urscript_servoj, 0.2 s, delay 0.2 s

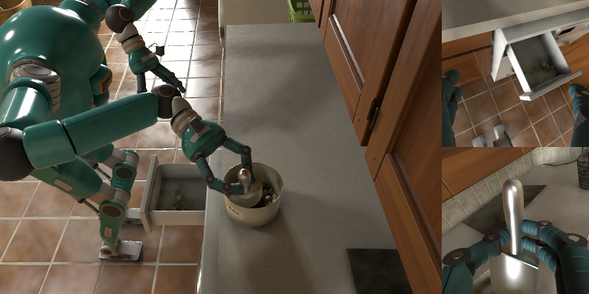R joints 100 102 -68 115 -151 83 18, 599 -534 169, 67 -69 -28, -75 -61 -26, 10, tips 0 -14 145, 12 14 146, -12 13 146. L joints 139 31 -78 117 -105 71 10, 387 -168 87, 43 -41 -81, -45 -87 20, 126, tips 0 75 145, 12 -74 147, -12 -74 147. Torso joints 371. Camera 594 -953 677, -5 71 -70, 100 3 -5
servoj([1.7397, 1.7736, -1.1828, 2.0032, -2.6375, 1.4547, 0.3158]) # right
rq_move(236) # right
set_thumb([0.000, -0.014, 0.145]) # right
set_index([0.012, 0.014, 0.146]) # right
set_middle([-0.012, 0.013, 0.146]) # right
servoj([2.4292, 0.5444, -1.3597, 2.0416, -1.8307, 1.2462, 0.1759]) # left
rq_move(0) # left
set_thumb([0.000, 0.075, 0.145]) # left
set_index([0.012, -0.074, 0.147]) # left
set_middle([-0.012, -0.074, 0.147]) # left
set_torso([0.371])

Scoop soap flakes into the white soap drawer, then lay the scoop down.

servoj([1.7103, 1.7816, -1.1883, 1.9967, -2.6235, 1.4173, 0.3525]) # right
rq_move(255) # right
set_thumb([0.000, 0.016, 0.128]) # right
set_index([0.012, -0.012, 0.133]) # right
set_middle([-0.012, -0.012, 0.133]) # right
servoj([2.4291, 0.5436, -1.3598, 2.0405, -1.8307, 1.2461, 0.1756]) # left
